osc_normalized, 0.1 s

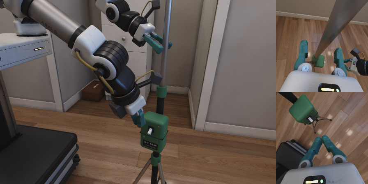R 641 -177 637, 28 32 -91, 76 -65 1, 0. L 682 -9 808, 83 -23 -50, -27 -96 0, 72. Camera 715 -583 904, -17 90 -41, 98 20 2

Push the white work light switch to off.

[-0.006, -0.021, 0.016, 0.000, 0.000, 0.000, 1.00, -0.104, 0.030, 0.063, 0.000, 0.000, 0.000, -1.00]
